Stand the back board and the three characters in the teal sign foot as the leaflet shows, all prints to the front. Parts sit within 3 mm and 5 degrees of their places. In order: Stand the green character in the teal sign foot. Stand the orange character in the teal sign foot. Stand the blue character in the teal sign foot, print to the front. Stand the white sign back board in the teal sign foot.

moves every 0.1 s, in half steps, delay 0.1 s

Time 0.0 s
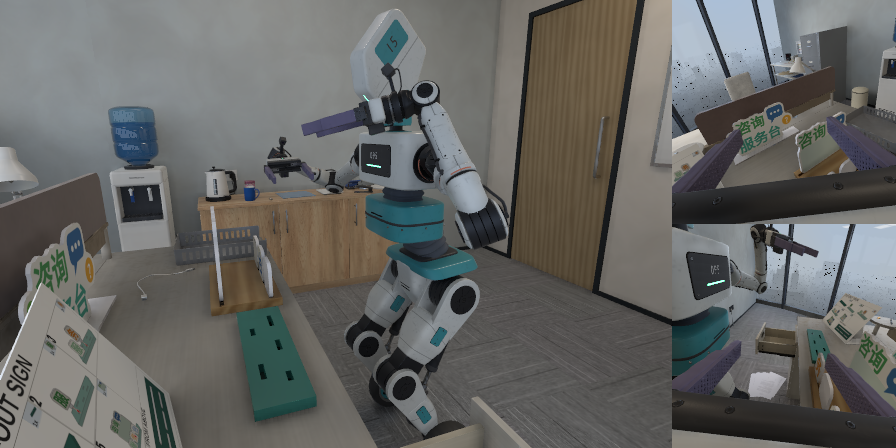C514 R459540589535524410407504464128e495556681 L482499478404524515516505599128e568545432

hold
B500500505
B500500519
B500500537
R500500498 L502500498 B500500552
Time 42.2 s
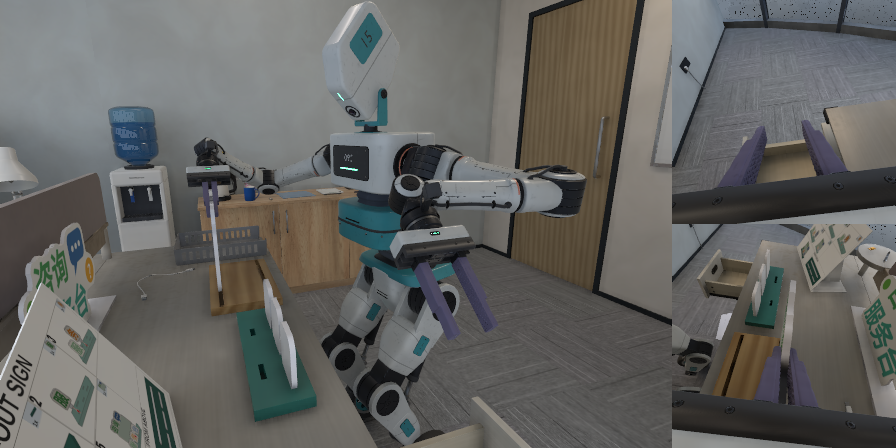C514 R404558524523568431405500468010e429547624 L545571374524564427405499468054e604530432

R518482464
R531482442
R538484427
R544488413
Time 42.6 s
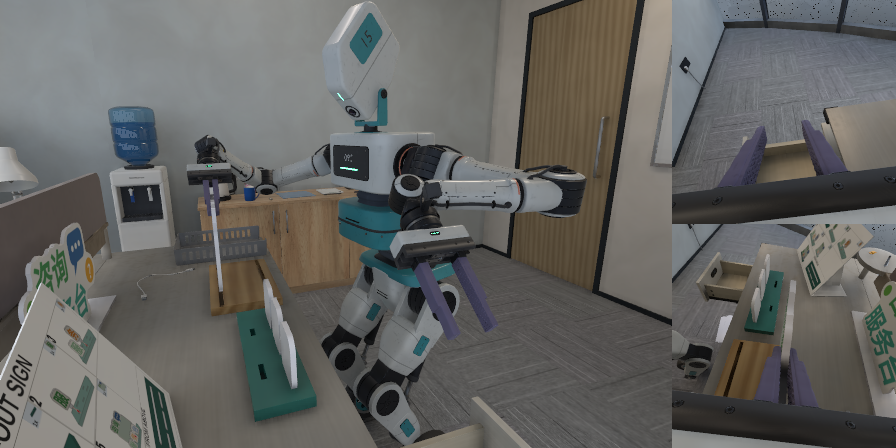C514 R408555517523569431405500468010e427546619 L545571374524564427405499468054e604530432

R549488404
R550490402
R550490402
R551490404
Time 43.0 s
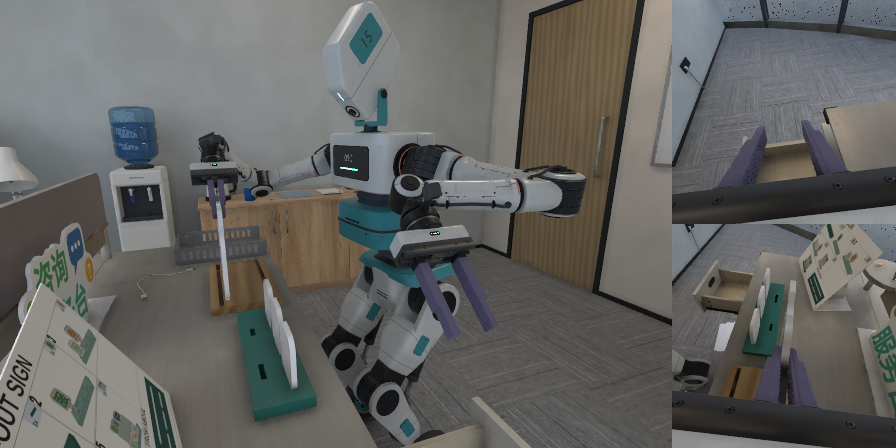C514 R418553497523569431405500468010e425546604 L545571374524564427405500468054e604530432

R551492404
R550494402
R548494402
R548494402
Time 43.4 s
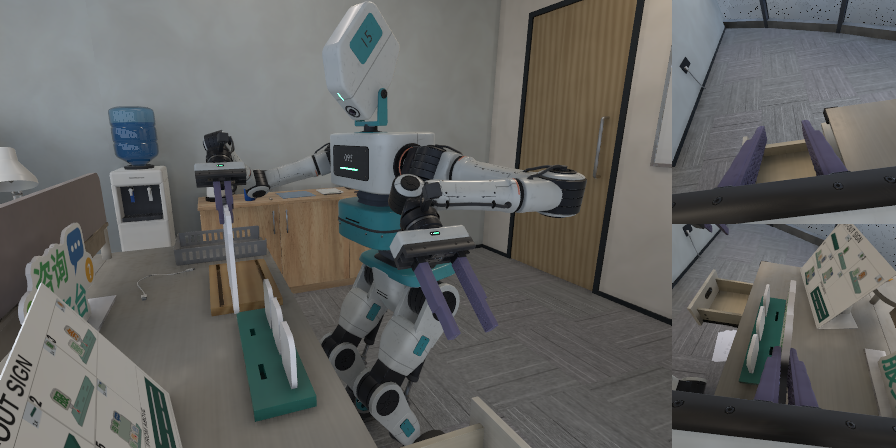C514 R430552475523569431405500468010e425543586 L545571374524564427405500468054e604530432

R548496402
R549498404
R547500409
R542502416e538488425
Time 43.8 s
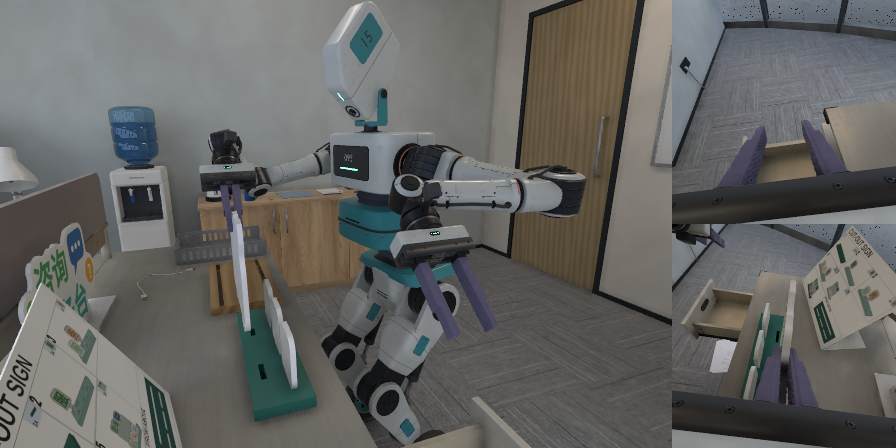C514 R441551453523569431405500468010e430539567 L545571374524564427405500468054e604530432

R537506423
R531510434
R525514447
R518520462
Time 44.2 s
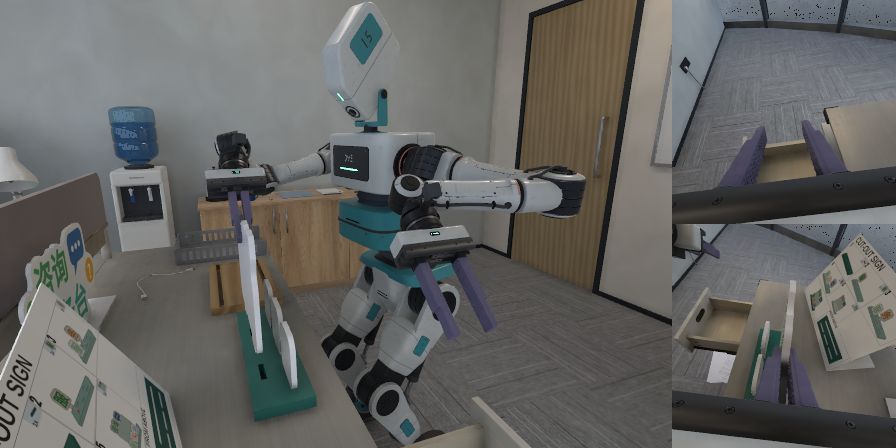C514 R449553436523569431405500468010e438536552 L545571374524564427405500468054e604530432

R510524476
R504524489
R501518496
R500510500
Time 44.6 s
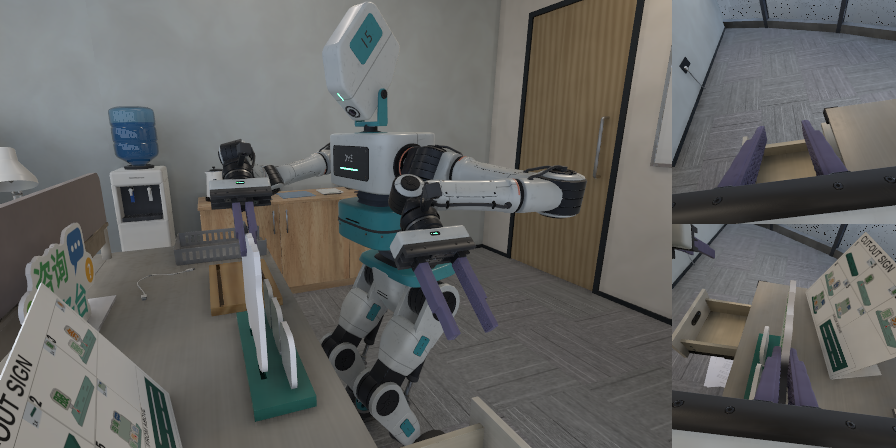C514 R452558430523568431405500468010e442536547 L545571374524564427405499468054e604530432

hold
hold
hold
R500504502
R501508504
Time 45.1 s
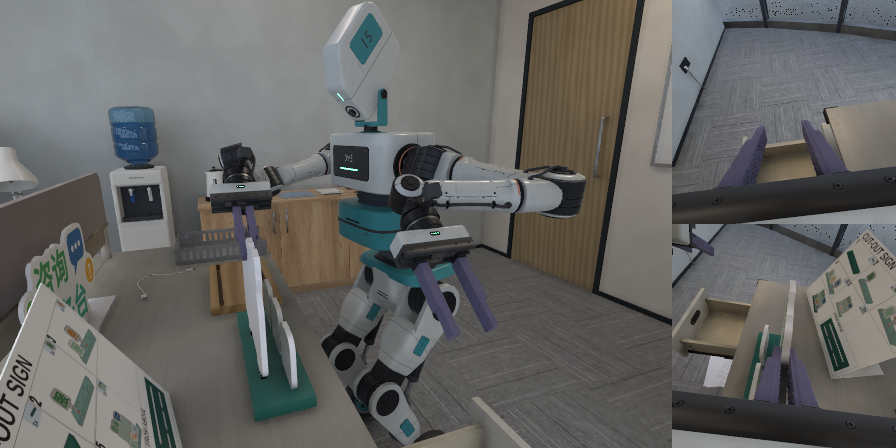C514 R452559430523568431405500468010e442537548 L545571374524564427405499468054e604530432

R500510502
R500510500
R502512500
R500510500
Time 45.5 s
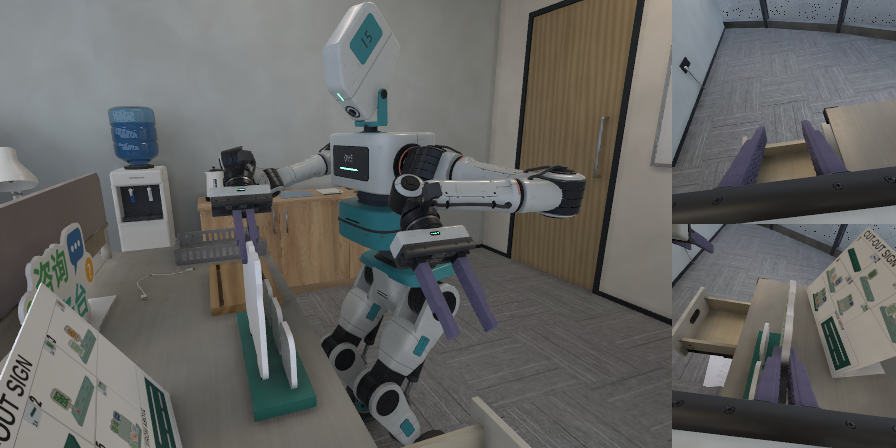C514 R453561430523568431405500468010e442539548 L545571374524564427405499468054e604530432

R500506502
hold
R500498500
hold
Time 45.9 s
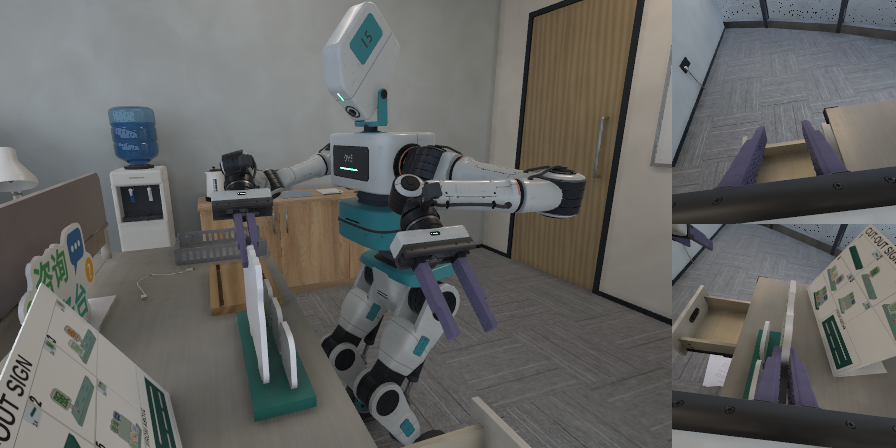C514 R453563430523568431405500468010e442540549 L545571374524564427405499468054e604530432

R500500500
R500506500
R500514500
R500514502
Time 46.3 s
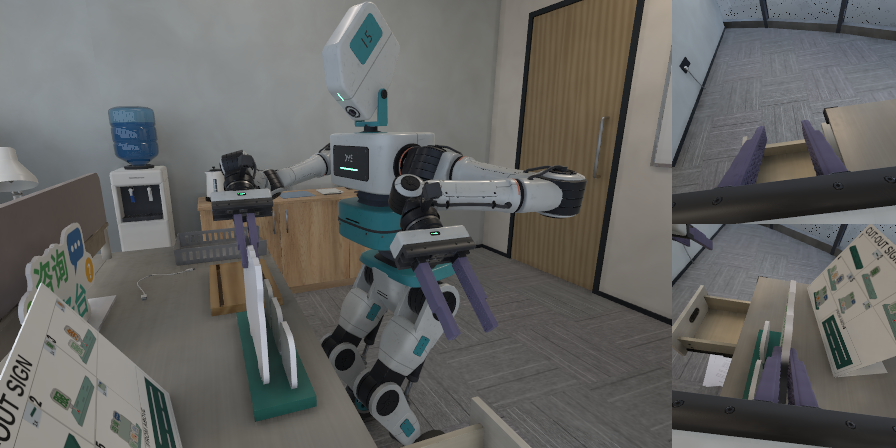C514 R453564430523568431405500468010e442540548 L545571374524564427405499468054e604530432

R500510502
R500506500
R500502500
hold
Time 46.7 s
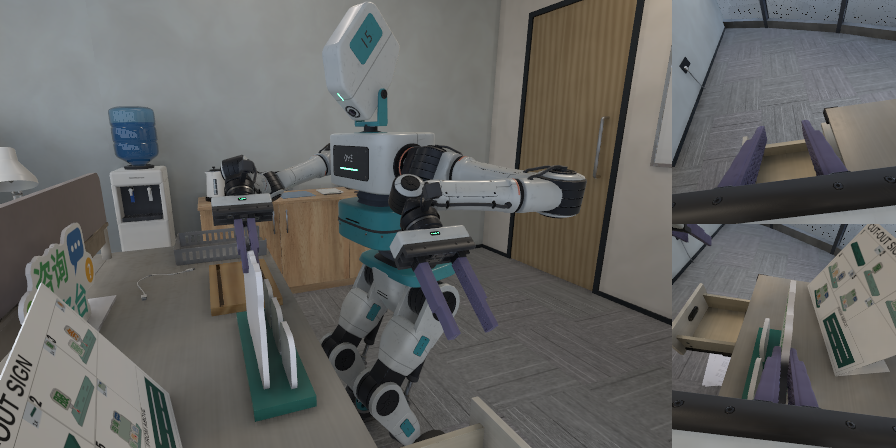C514 R453566430523568431405500468010e442541549 L545571374524564427405499468054e604530432

hold
R500502500500500500521
hold
hold
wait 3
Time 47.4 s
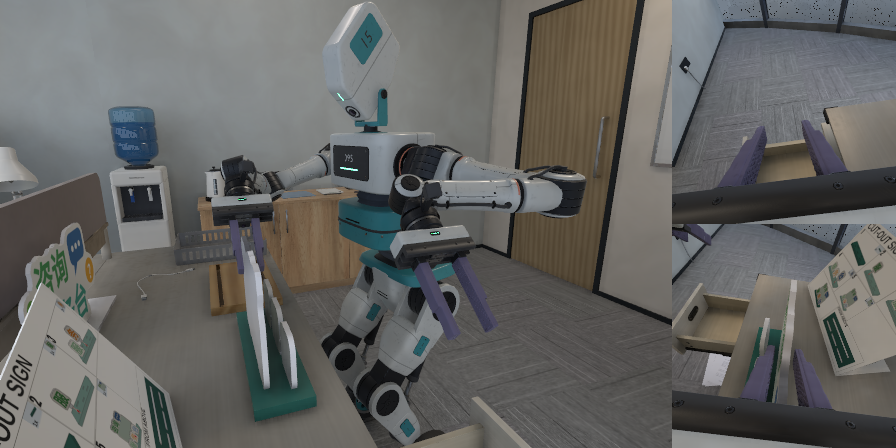C514 R453566430523568431405500468031e442541549 L545571374524564427405499468054e604530432

R498488502500500500540
R497470509500500500540
R496450515500500500538
R493434519
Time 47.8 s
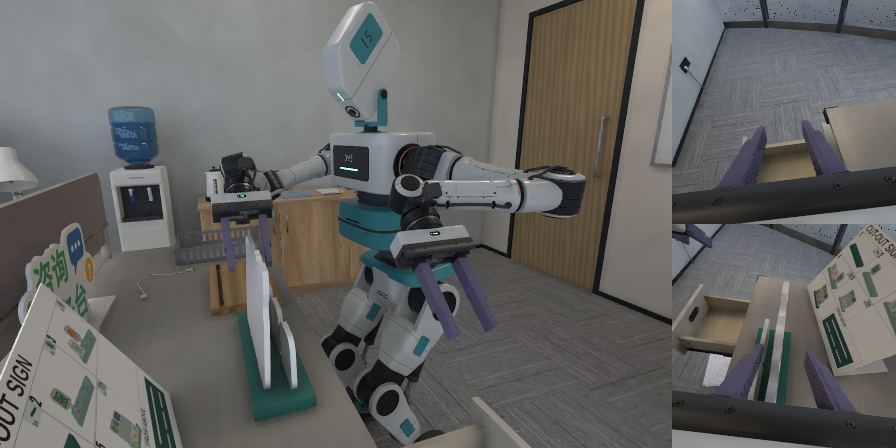C514 R452563431523568431405500468071e441540549 L545571374524564427405499468054e604530432

R496424523
R505420530
R517432540
R535448549
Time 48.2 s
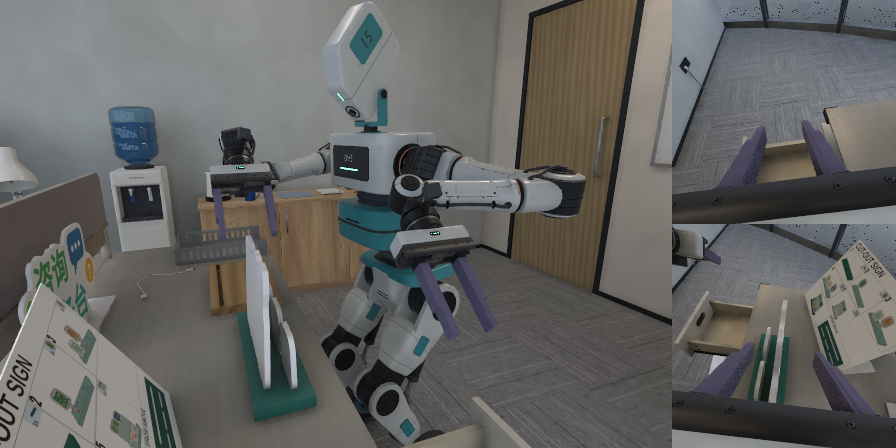C514 R452547436523568431405499468090e438533552 L545571374524564427405499468054e604530432

R550464554e482504527 L500500500
R558478557e486514525
R560488555
R553490548
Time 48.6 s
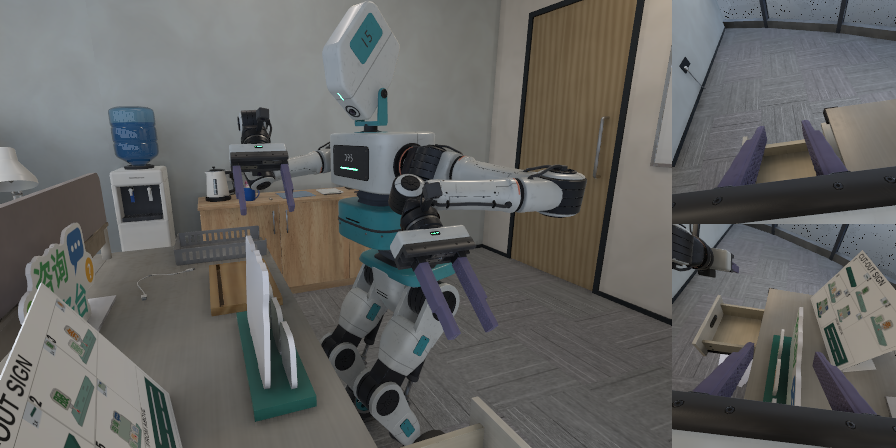C514 R462539448522568430405499469090e434532557 L545571374524564427405499468054e604530432

R545492539
R534494531
R522496521
R510498509
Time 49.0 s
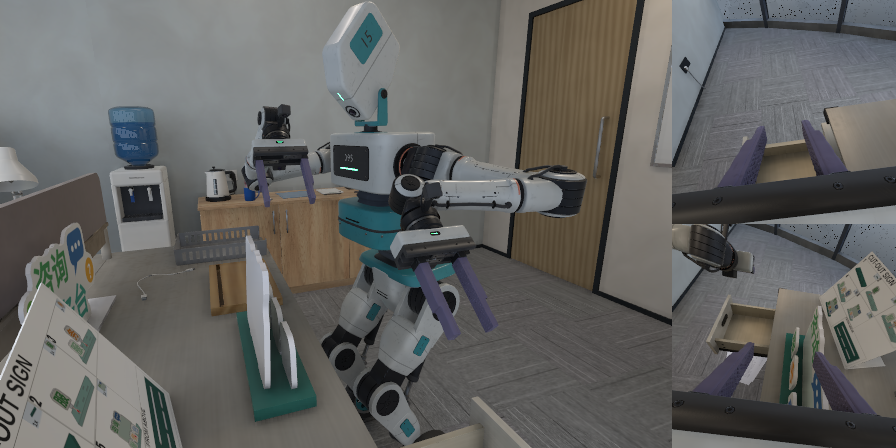C514 R472537457522568430405499469090e432533561 L545571374524564427405499468054e604530432

hold
hold
R487506486
R473510470500500500495
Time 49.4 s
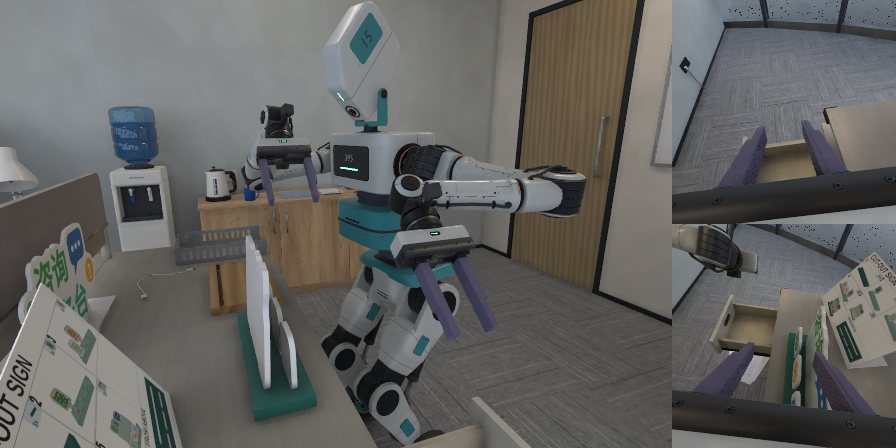C514 R473536458523568431405500469090e432533561 L545571374524564427405499468054e604530432

R458514456
R448516448500500500490
R441522439
R440526435498500500495
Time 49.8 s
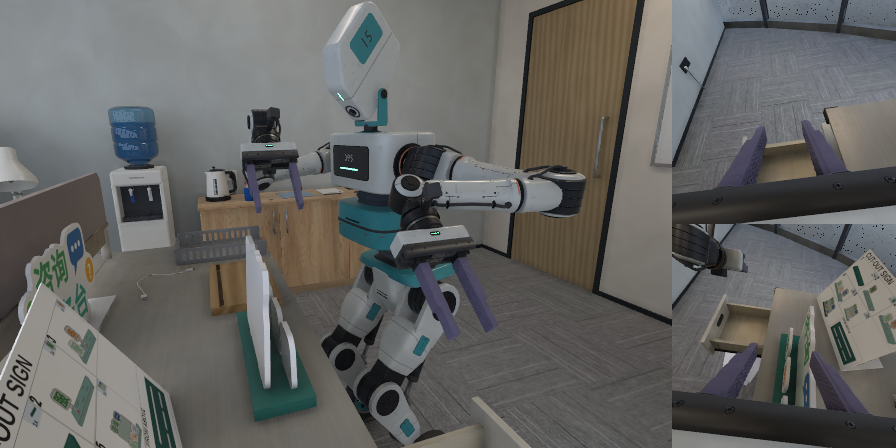C514 R464539449523569431405500468080e433533558 L545571374524564427405499468054e604530432

R447536440
R459548448498502500495
R474562458
R488570468500500502488
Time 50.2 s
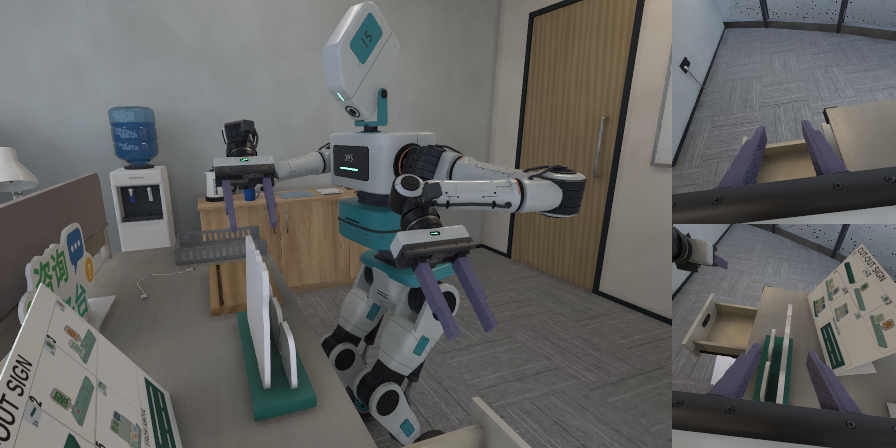C514 R453547436524568431405500468070e438532551 L545571374524564427405499468054e604530432

R498568478
R504558485498502500483
R504546489498502500500
R503534493
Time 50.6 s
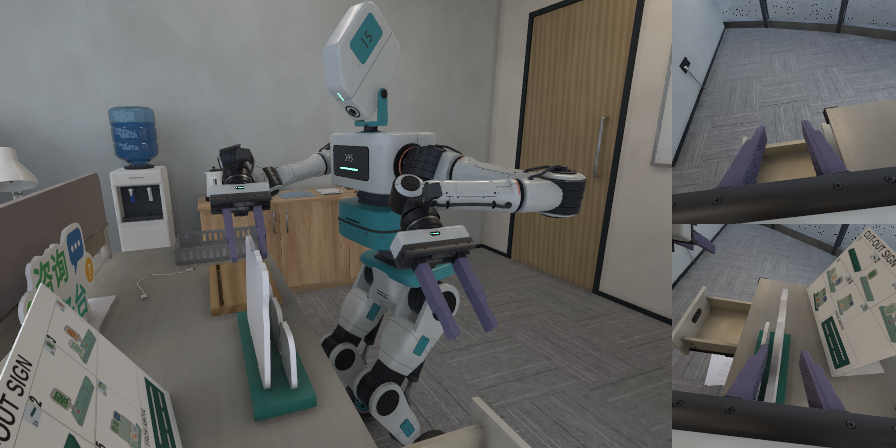C514 R452562431523568431405500468041e441538549 L545571374524564427405499468054e604530432

R503518495
hold
hold
R500500500500500500486
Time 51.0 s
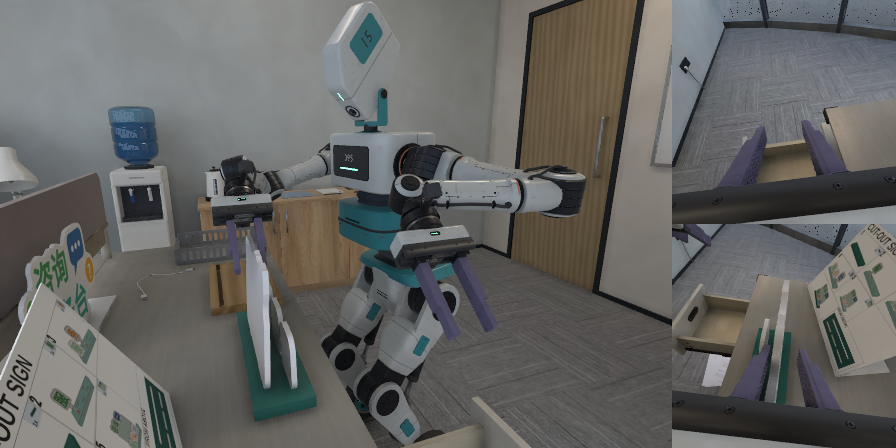C514 R453566430523568431405500468041e442541549 L545571374524564427405499468054e604530432

hold
hold
hold
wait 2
R500500500500500500488
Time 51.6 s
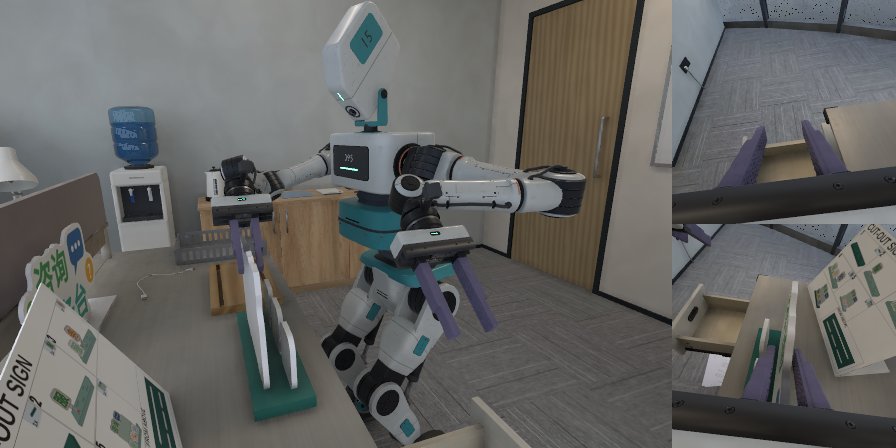C514 R453566430523568431405500468027e442541549 L545571374524564427405499468054e604530432

hold
hold
hold
hold
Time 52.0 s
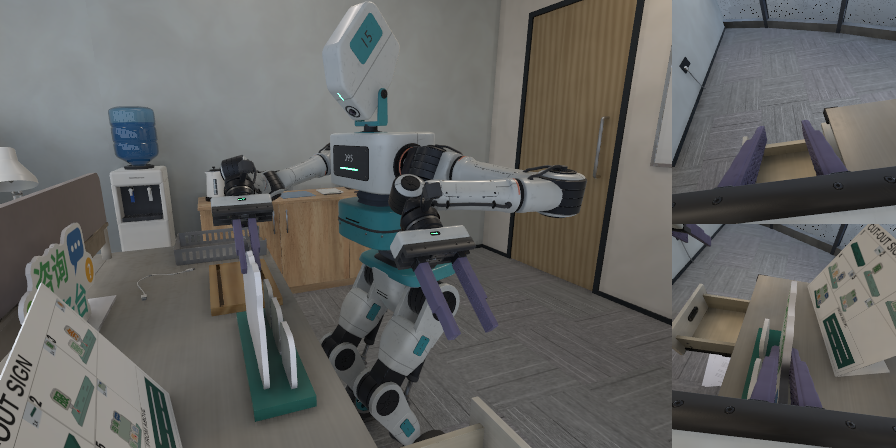C514 R453566430523568431405500468015e442541549 L545571374524564427405499468054e604530432

hold
R500500500500500500516
hold
hold
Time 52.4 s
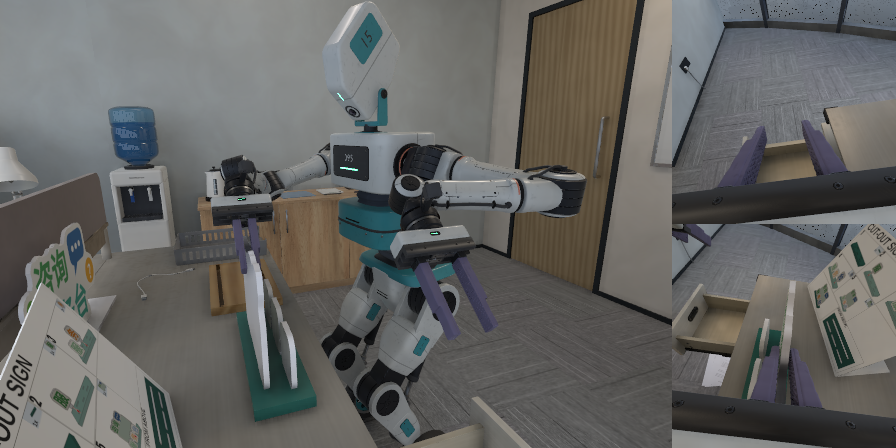C514 R453566430523568431405500468015e442541549 L545571374524564427405499468054e604530432

hold
R498496502500500500540
R497478507500500500540
R496456511500500500537
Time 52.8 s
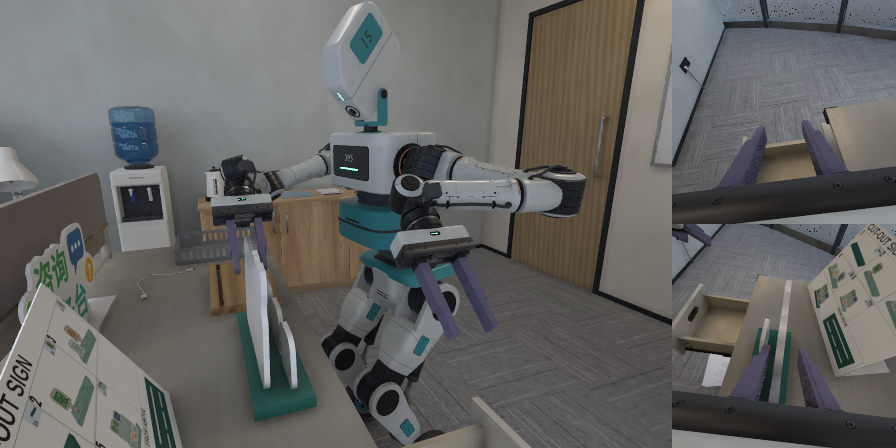C514 R453566430523568431405500468053e442541549 L545571374524564427405499468054e604530432

R496434515e492474501
R495422519
R496414525
R503414532
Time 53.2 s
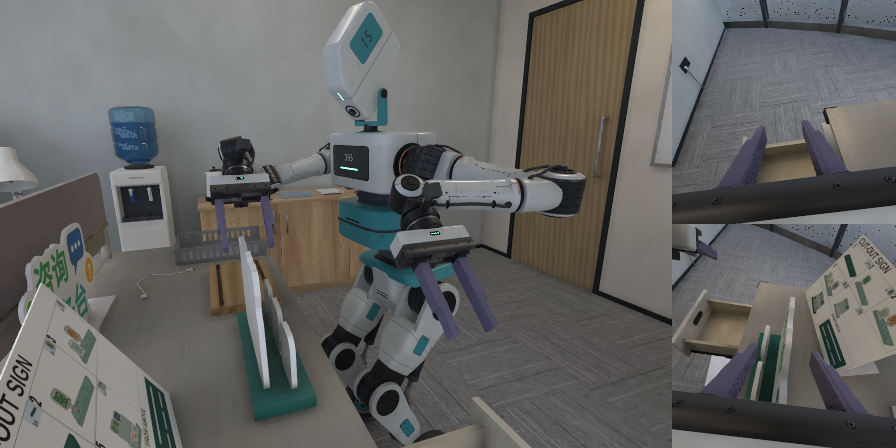C514 R452553433523568430405500468089e440535550 L545571374524564427405499468054e604530432

R521430541
R541448548
R554466556
R563480560
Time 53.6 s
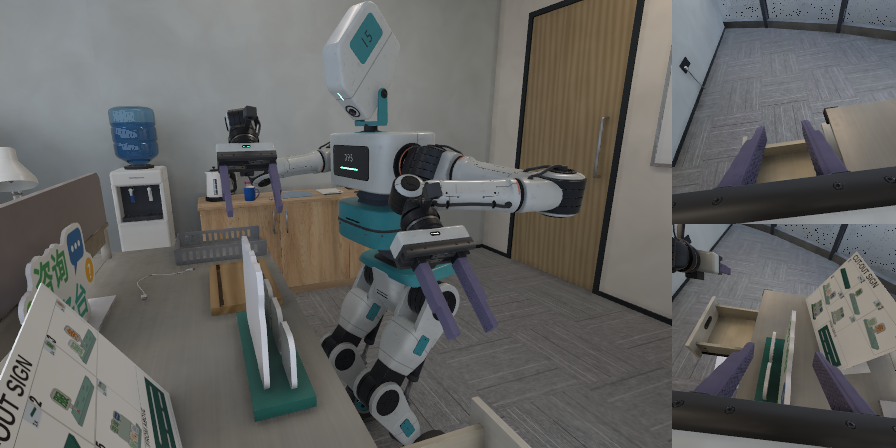C514 R456537442523568430405499468090e436529554 L545571374524564427405499468054e604530432

R560488557
R553490548
R543494537e495506509
R531496527e499508504
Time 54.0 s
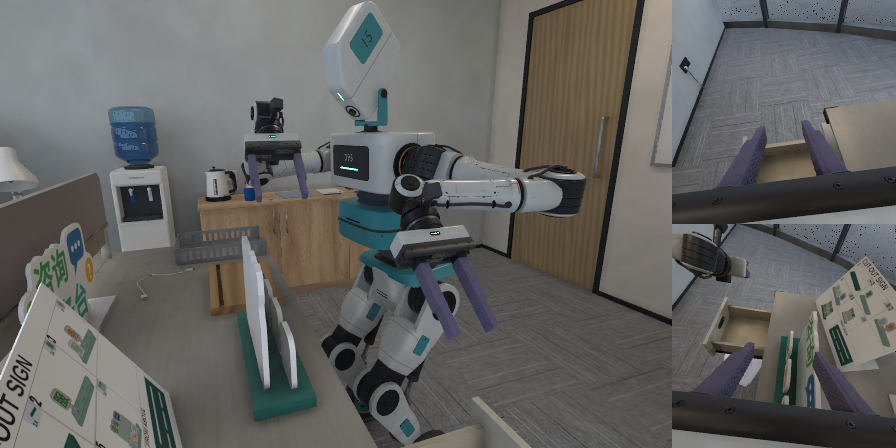C514 R469533454522568430405499469090e432529560 L545571374524564427405499468054e604530432

R517498515
hold
R502500500
hold
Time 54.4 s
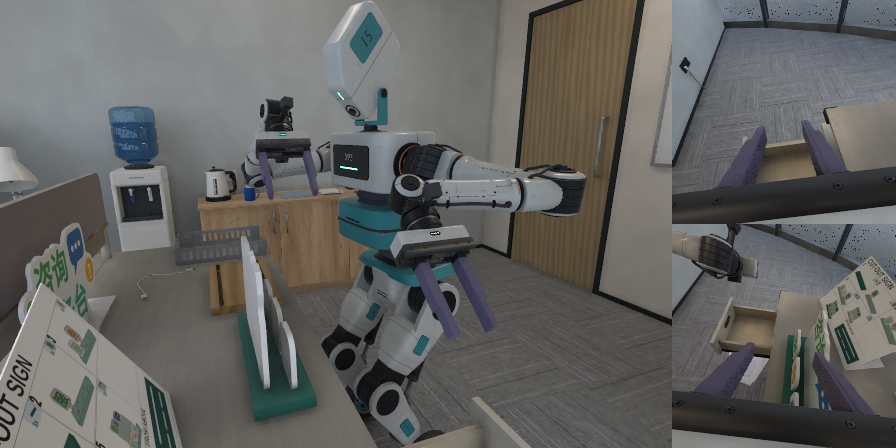C514 R473532458523568430405499469090e432530560 L545571374524564427405499468054e604529432

hold
hold
hold
hold
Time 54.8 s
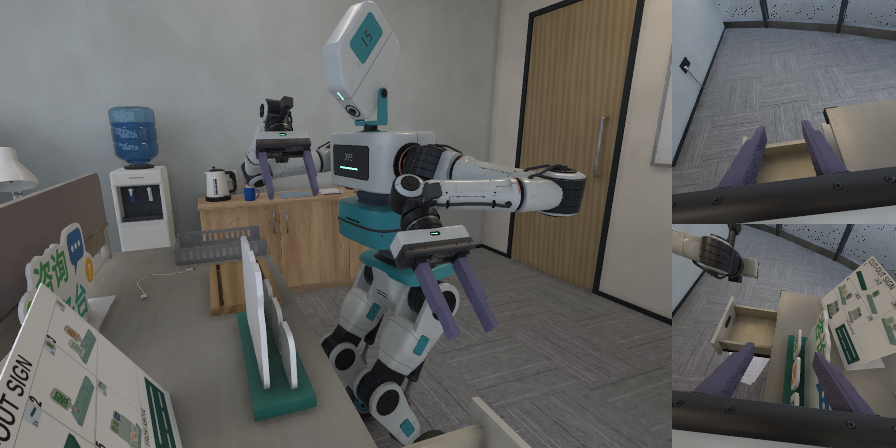C514 R473532458523568431405500468090e432530560 L545571374524564427405499468054e604529432

hold
hold
hold
hold
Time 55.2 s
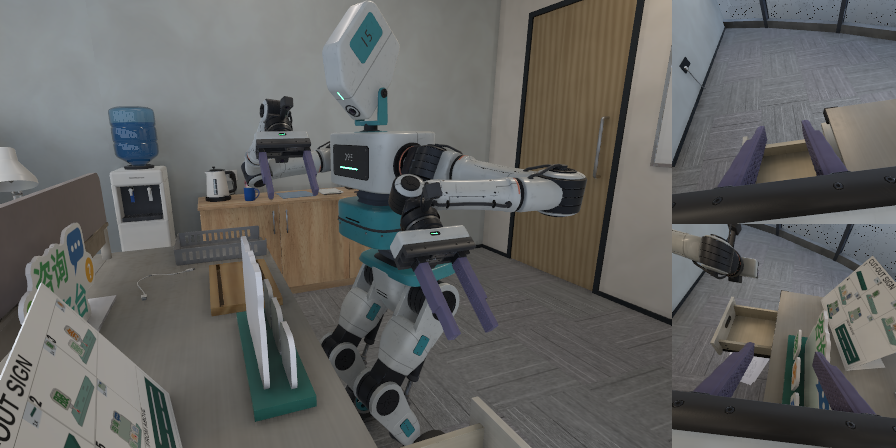C514 R473532458523568431405500468090e432530560 L545571374524564427405499468054e604529432

hold
hold
hold
hold
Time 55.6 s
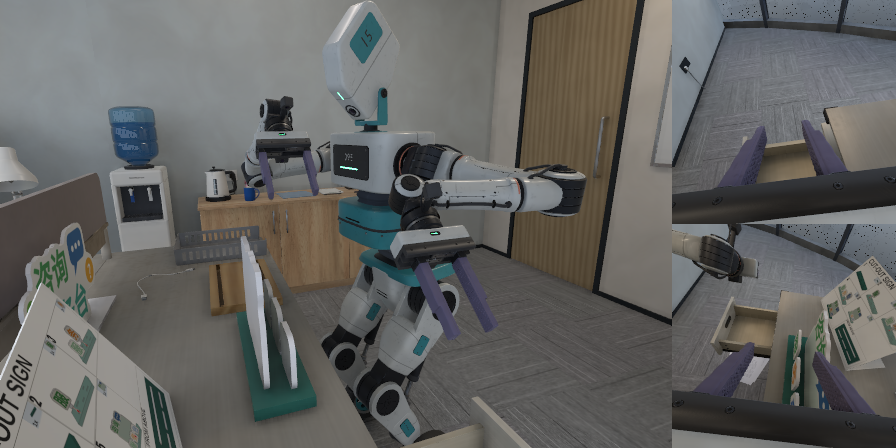C514 R473532458523568431405500468090e432530560 L545571374524564427405499468054e604529432

done
